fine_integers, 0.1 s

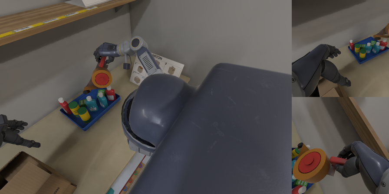R 495 -596 423, 59 -17 -79, 78 38 50, 16, tips 15 32 123, 21 63 125, 4 64 124, -12 65 122, -28 62 109. L 513 -149 400, -7 -42 -90, -94 34 -9, 91, tips 15 6 125, 21 -100 125, 4 -99 126, -12 -100 122, -28 -100 105. Base. Head -70 47. Camera 61 -78 832, 23 -64 -74, -94 -34 0
49519,-59626,42319,14419,20478,2769,1612,1487,3241,12313,2051,6298,12482,423,6407,12409,-1248,6464,12207,-2775,6232,10949,51343,-14904,40017,15841,-23122,4526,9058,1474,608,12455,2148,-9964,12538,392,-9936,12562,-1237,-10016,12189,-2768,-9970,10482,0,0,0,-12241,8255

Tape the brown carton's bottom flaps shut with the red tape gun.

49893,-58661,43029,12332,21451,2976,99,1656,6452,10807,2001,4236,11600,447,5740,12185,-1206,6122,12066,-2729,6113,10923,51310,-14868,40038,15841,-23125,4523,9060,1485,664,12445,2144,-9962,12539,397,-9953,12562,-1233,-10033,12186,-2765,-9926,10535,-1,-8,0,-12238,8256
